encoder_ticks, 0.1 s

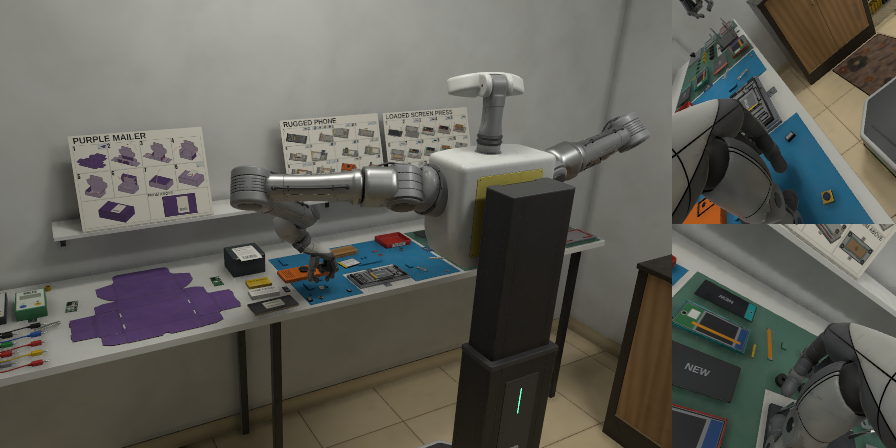R joints 22 105 -63 137 19 -45 98, 457 -458 155, 0 0 -100, 97 -24 0, 10, tips 17 32 122, 18 69 124, 7 47 80, -10 44 71. L joints 56 81 -86 124 107 -34 -59, 443 291 53, 1 0 -100, 5 100 0, 9, tips 17 -33 122, 18 -69 124, 7 -47 81, -11 -43 71. Torso joints 819. Base. Camera -1085 1025 896, 83 -43 -35, -45 -89 2
2296,3244,1336,3602,2264,1541,3161,10,17,32,122,18,69,124,7,47,80,-10,44,71,2682,2975,1070,3455,3264,1661,1376,9,17,-33,122,18,-69,124,7,-47,81,-11,-43,71,819,0,0,2048

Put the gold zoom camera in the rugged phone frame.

2295,3244,1336,3602,2264,1541,3162,10,16,32,122,18,69,124,6,47,81,-11,43,72,2682,2962,1086,3434,3308,1606,1300,9,17,-33,122,18,-69,124,7,-47,81,-11,-43,72,819,0,0,2048
